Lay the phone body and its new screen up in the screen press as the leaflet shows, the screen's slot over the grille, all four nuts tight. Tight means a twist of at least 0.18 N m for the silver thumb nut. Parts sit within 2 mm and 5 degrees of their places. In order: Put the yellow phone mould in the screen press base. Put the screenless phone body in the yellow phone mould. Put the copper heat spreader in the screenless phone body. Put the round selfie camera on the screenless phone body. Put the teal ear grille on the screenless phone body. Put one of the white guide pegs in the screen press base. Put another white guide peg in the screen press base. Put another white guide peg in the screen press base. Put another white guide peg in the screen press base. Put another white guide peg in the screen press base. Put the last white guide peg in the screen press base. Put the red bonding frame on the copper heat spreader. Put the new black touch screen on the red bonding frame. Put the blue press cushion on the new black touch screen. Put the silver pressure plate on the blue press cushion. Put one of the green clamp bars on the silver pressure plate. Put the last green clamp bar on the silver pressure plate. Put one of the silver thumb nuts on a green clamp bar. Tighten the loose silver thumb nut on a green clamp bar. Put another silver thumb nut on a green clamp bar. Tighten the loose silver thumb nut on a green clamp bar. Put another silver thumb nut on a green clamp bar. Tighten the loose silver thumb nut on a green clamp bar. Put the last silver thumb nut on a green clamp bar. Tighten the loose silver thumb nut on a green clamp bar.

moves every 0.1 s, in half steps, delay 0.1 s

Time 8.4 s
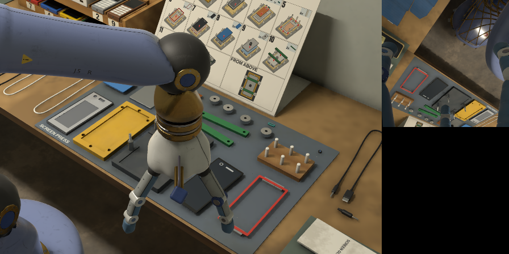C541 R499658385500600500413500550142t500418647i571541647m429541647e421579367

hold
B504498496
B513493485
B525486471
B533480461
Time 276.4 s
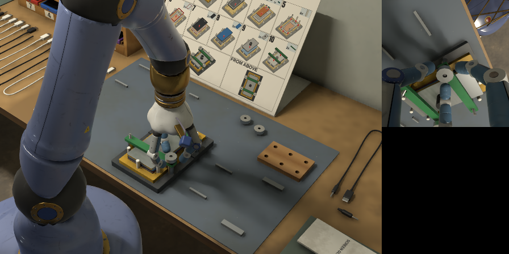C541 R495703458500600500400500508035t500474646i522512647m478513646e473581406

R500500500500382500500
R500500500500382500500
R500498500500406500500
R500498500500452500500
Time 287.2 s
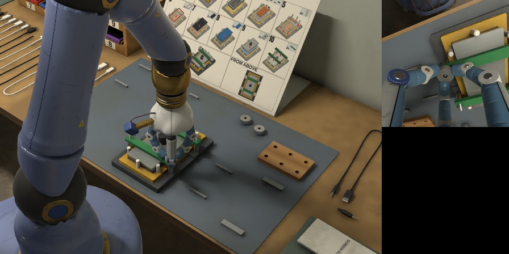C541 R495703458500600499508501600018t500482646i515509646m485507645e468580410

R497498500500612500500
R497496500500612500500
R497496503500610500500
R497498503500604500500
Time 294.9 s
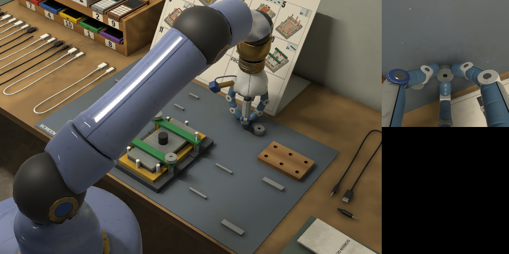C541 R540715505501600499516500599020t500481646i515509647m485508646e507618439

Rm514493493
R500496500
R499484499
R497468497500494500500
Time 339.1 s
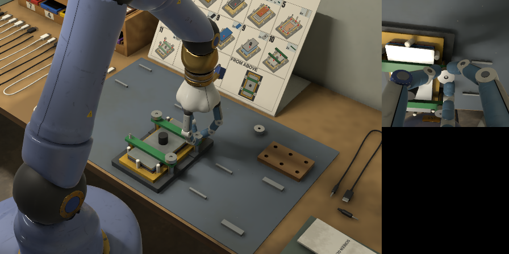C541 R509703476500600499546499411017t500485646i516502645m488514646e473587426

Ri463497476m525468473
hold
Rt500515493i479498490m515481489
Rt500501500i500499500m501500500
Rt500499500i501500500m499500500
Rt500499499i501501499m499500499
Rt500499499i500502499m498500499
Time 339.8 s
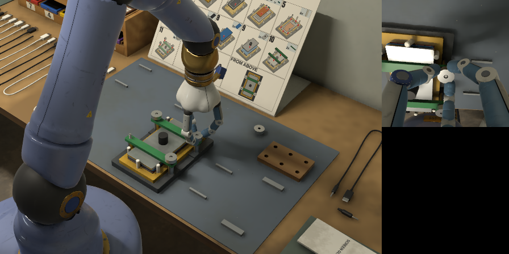C541 R509703476500600500544499410021t500483647i518501646m488515647e473586426

R500500500t500499499i501502500m498501500
Rt500493500i505507501m492501501
Rt500491500i506509501m492499501
Rt500494500i503508501m494498500
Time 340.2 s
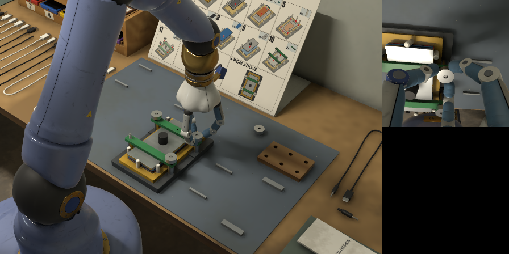C541 R509703475500600499544499410027t500479646i520504645m484516646e473586426

Rt500499500m497498500
R500492500
R500480500m499499500
R500474500
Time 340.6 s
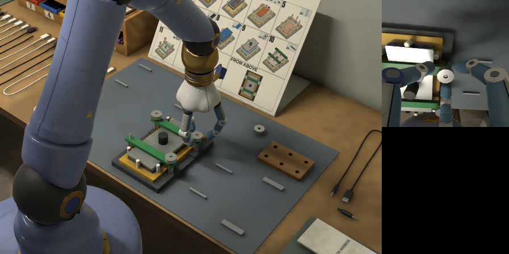C541 R509703475500600499544499410036t500474646i523512646m478514647e473586426

R500476500
R500482500i500501500
hold
hold
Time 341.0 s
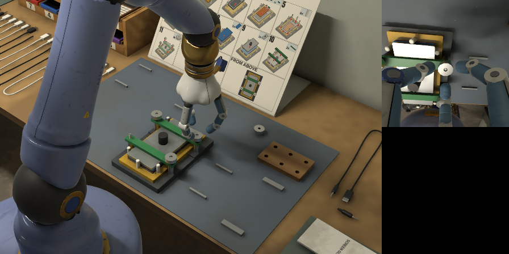C541 R509697476500600500544499410036t500474646i523512646m478513647e471585424

hold
R504490502500490500500t500499500m499500500
R511482506500476500500
R522486512500452500500
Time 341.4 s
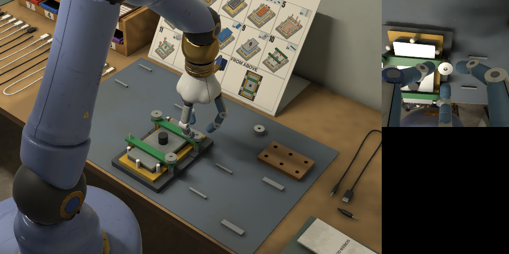C541 R510697476500600500546499411036t500474646i523513646m477513647e471585423

R532494517500432500500
R540500520500414500500e541516506
R544504524500404500500
R547508524500398500500
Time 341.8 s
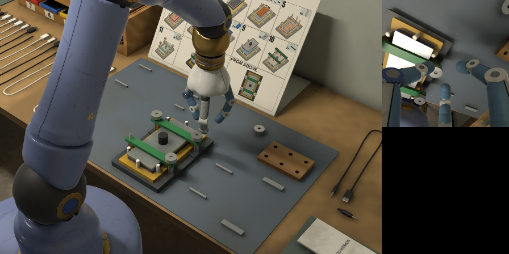C541 R515695479500600499580499441037t500473646i523513646m477513647e476587424

R546510526500398500500
R547510524501398499500
R547510524501398499500
R546510526500398500500
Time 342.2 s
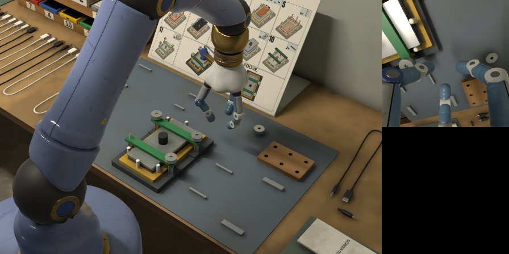C541 R525697484500600499599500511037t500473646i523513646m477513647e486592426

R546510526500398500500e554538502
R547510524500398500500
R547510524501398499500
R544514524503398500500
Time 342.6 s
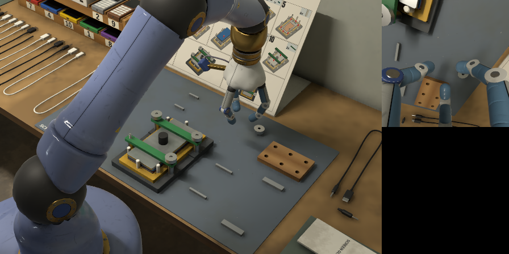C541 R535699489500600499566501575037t500473646i523513646m477513647e497600427

R544522524500402500500
R540534523500412500500
R531542518501430499500
R519538509501456499500
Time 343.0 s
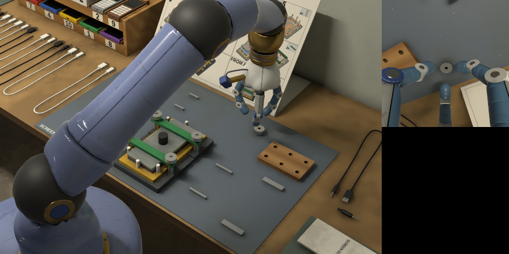C541 R545704494500600499502501600037t500473646i523513646m477513647e507610429

R507528504501480499500
R501516501
hold
hold
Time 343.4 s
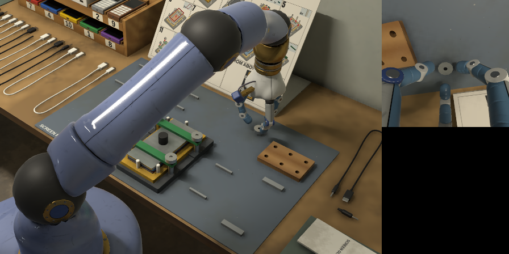C541 R547710495500600499481501598037t500473646i523513646m477513647e510615431

hold
R500510500t500504500i496498500m504498500
R500520500
R500524500t500504500i496498500m505498500
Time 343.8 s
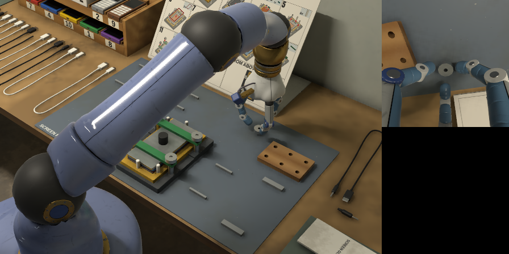C541 R547712495501600499482501598033t500476646i521512646m478512647e510615431

R500520500t500504500i496498500m505498500
Rt500504500i496498500m504497500
Rt500504500i496498500m504497500
R499500499t500504500i496497500m505497500
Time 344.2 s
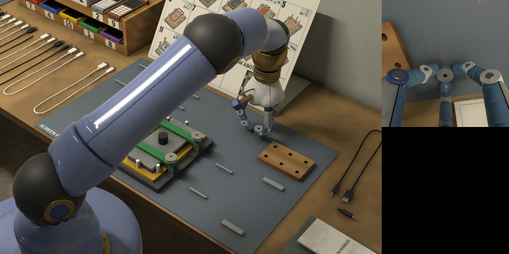C541 R547715495501600500482501598023t500480646i517510647m483510647e511617431

Rt500502499i497498498m504498498
Rt500506497i492495495m509495495
Rt500510495i487492493m514492492
Ri487493493
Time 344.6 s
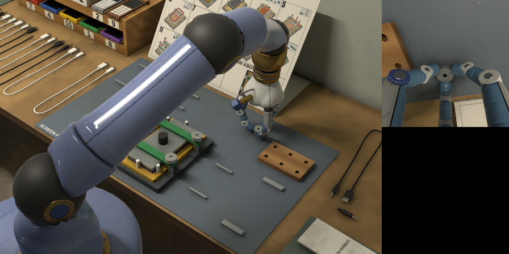C541 R547715495501600500482501598021t500481646i516509646m485509647e511617431

hold
R500496500i488493494
R500484500
R497470500500496500500
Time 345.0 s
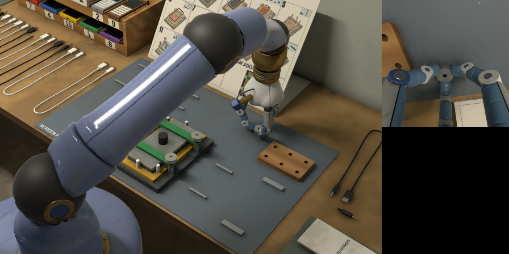C541 R547715495501600500482501598020t500482646i515509646m485509646e511617431

R483454497500482500500
R465446492500464500500e487464474
R442454485499440501500e486460464
R426468479499418501500e484460463
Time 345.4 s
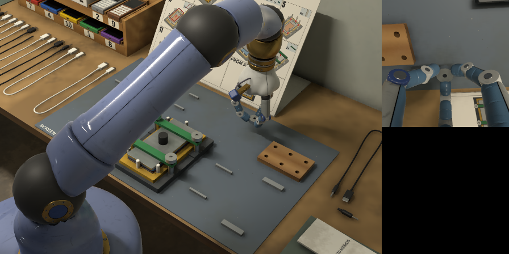C541 R542705494501600500464501593020t500482646i515509646m485509646e508612428

R414476479499406501500e481460463
R409480476499402501500e480464464
R409482476499402501500e481468465
R409482476499402501500e484472465
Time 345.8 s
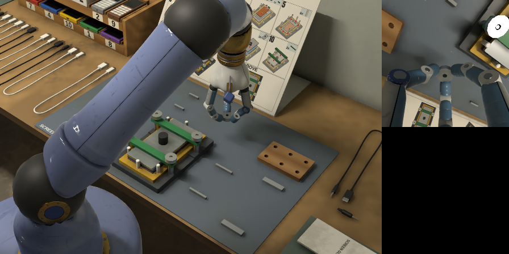C541 R524701490501600499414501551020t500482646i515509646m485509646e504603420

R410480477499402501500e486476467
R410480477499404501500i489492494m512492493
R410482477500402503500
R410482477500402503500
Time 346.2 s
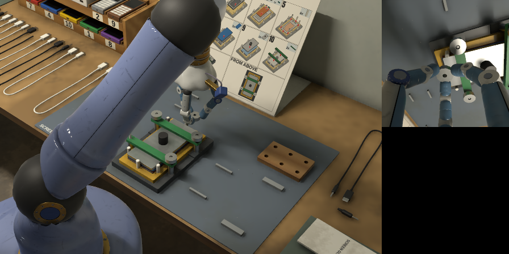C541 R508697486502600499400502491020t500482646i515509646m485509646e500597414

R410482477499402501500
R407482477499402501500e505498482
R410484477499404501500e512506486
R419488477497410503500e514510492
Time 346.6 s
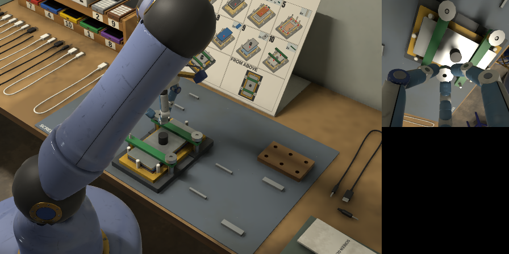C541 R486693480502600500437501422019t500481646i515508646m485509646e498595409

R430504483497424503500
R445520485500442503500
R468526492500464503500
R486522497500484503500
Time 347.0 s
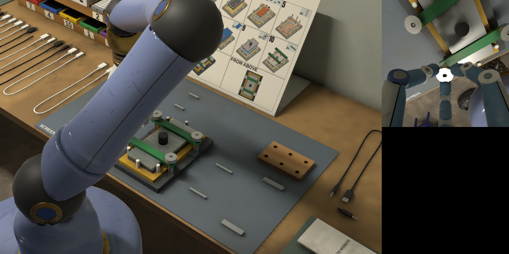C541 R474694477501600500479500402019t500481646i515508646m485509646e501597409

R494514500t500511495m511491493
hold
hold
hold
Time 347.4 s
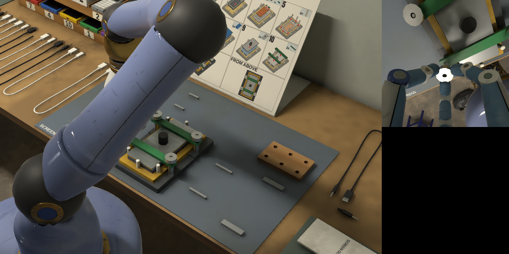C541 R472697477500600500486500401019t500481646i515508646m485508646e502598411

R501508499501500499500
R502516496504500496500
R500516497
R499514499
R500514500
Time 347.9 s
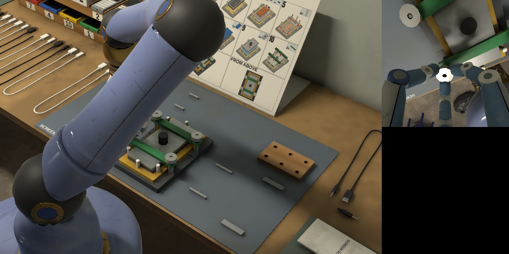C541 R472700476502600501486502401019t500481646i515508646m485508646e502598411

R500514500
R500508500
hold
hold
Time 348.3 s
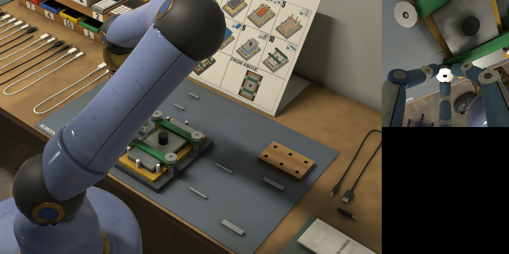C541 R472702476502600501486502401019t500482646i515509646m485508646e502598413

R500502500500548500500
R499502501500596500500
R500502503500618500500
R500502503500620500500m510491494
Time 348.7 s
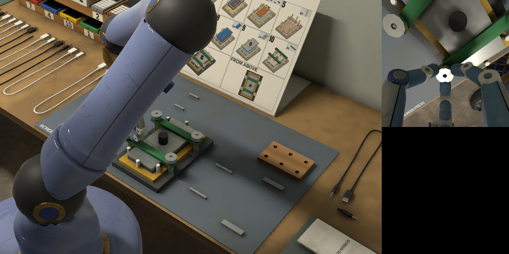C541 R472702476503600501455502411019t500482646i515508646m485508646e497595413

R500502503500622500500
R500502503500622500500
R501502504500620500500
R501502504500620500500e463486513
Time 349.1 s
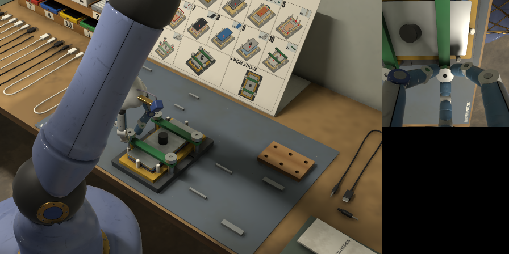C541 R472702477503600499403502477019t500482646i516508646m486509646e485588416

R503502503500622500500
R503502503500620500500
R503502503500620500500
R503502503501620499500
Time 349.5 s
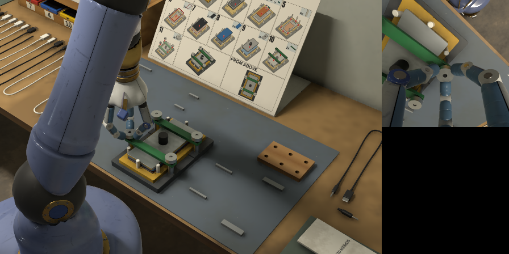C541 R472702477501600497419503558019t500482646i516508646m486509646e477585418

R503502500501622499500
R503502500500622500500i488494494m508491495
R503502500500620500500
R503502500500620500500
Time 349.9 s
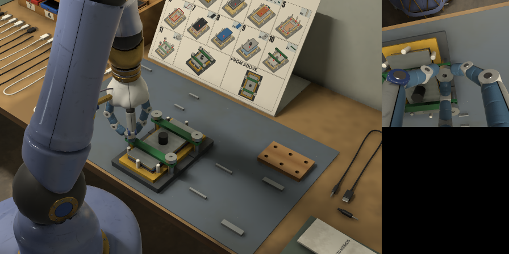C541 R472702477500600497492503600019t500481646i516508646m486508645e471584419

R503502500501620499500e486496500
R501502499501620499500
R501502499501620501500
R501502499501620501500
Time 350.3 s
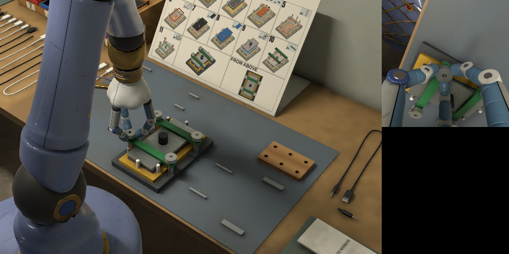C541 R472702477499600499570502571019t500481646i515508646m485508646e467583420

R501500499500622500500
R499500499500620500500
R499502499501620499500i490493495m510492495
R499502499501620499500
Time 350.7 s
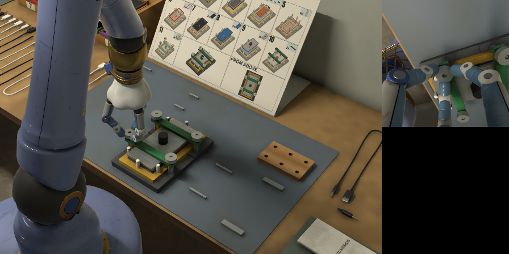C541 R472702476498600501600502493020t500481646i515508645m485508646e463582419

R499500499500620500500
R499502501500612500500
R499502501500572500500
hold
